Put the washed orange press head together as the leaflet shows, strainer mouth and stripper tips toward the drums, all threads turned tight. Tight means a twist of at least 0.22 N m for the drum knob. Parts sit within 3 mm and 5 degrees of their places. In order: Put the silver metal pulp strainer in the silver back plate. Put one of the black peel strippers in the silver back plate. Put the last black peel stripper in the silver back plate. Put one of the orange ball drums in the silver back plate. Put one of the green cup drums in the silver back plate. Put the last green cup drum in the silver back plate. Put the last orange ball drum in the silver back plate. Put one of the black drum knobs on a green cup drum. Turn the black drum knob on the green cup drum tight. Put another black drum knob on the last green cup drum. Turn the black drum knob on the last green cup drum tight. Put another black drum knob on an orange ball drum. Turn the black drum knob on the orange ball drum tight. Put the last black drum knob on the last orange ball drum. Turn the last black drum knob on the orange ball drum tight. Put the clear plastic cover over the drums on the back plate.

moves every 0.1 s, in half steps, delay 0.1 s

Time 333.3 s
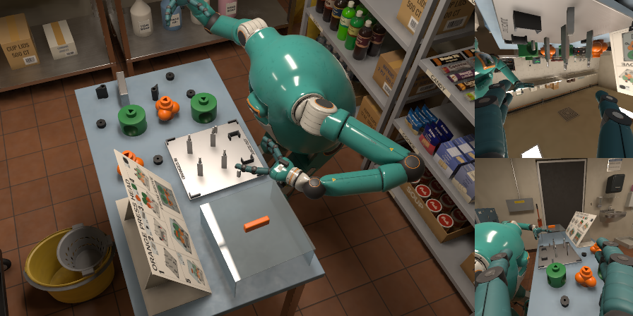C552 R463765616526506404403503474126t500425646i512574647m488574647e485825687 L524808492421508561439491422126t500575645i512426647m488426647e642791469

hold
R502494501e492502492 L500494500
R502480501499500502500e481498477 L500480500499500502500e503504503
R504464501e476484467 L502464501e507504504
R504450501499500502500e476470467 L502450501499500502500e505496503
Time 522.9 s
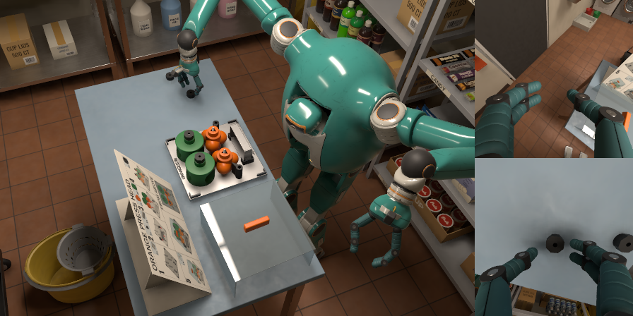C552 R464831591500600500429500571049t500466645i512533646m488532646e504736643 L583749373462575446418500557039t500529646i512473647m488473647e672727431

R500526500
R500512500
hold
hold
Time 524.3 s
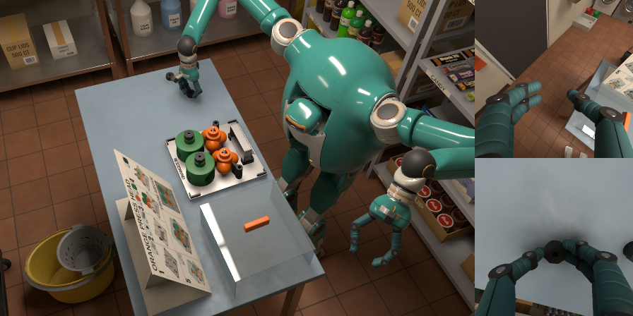C552 R464836591500600500429500570026t500478645i512521646m488523646e501737641 L583749373462575446418500557039t500529646i512473647m488473647e672727431

R501486498499498502500t500510497i500493498m500490497
R499462496500496506500
R499440481501492513500
R497428456501488521500
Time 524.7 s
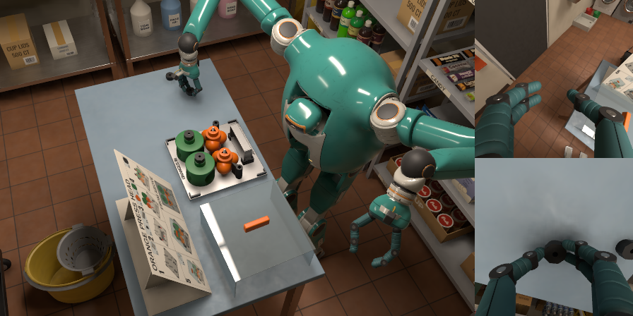C552 R463831591496600500427497569026t500479645i512520646m488523646e503736643 L583749373462575446418500557039t500529646i512473647m488473647e672727431

R497428433500482523500
R498438419499480520500
R503448410497478518500
R508454407496476514500
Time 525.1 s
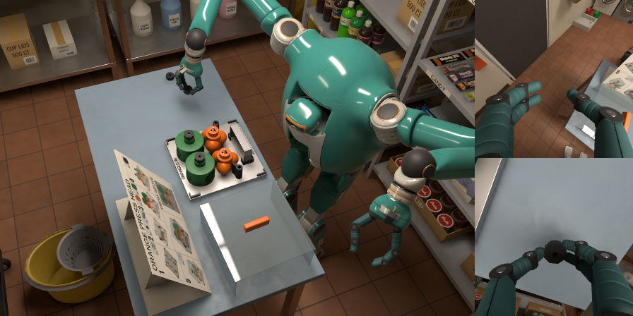C552 R463817576481598498420485558026t500478645i512520646m488523646e503735642 L583749373462575446418500557039t500529646i512473647m488473647e672727431

R512458406495474511500
R517462405496474509500
R520464406496474507500
R525466405497472505500e454492438
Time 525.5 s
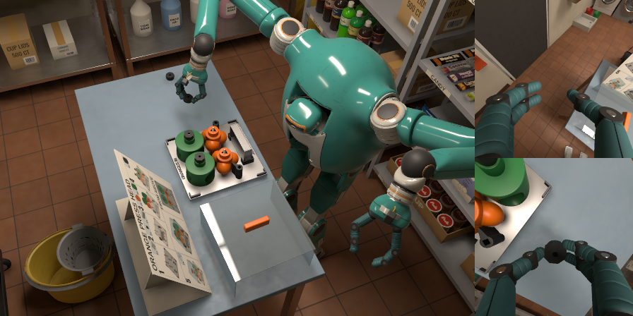C552 R466807555474596491412480543026t500478645i512520646m488523646e494735633 L583749373462575446418500557039t500529646i512473647m488473647e672727431

R531470407497472503500e457488435
R536472408495472503500
R542474410496474501500
R546474411498474499500
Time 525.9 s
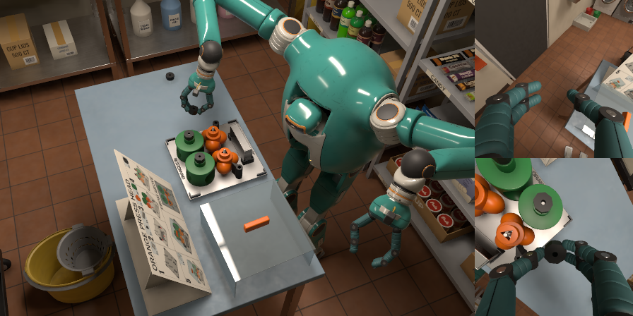C552 R473801535473595483406478524026t500478645i512520646m488523646e484733620 L583749373462575446418500557039t500529646i512473647m488473647e672727431

R551478414501474496500
R555482415504474493500e474488410
R559490416507476489500e479488399
R562498419512478487500e485494393
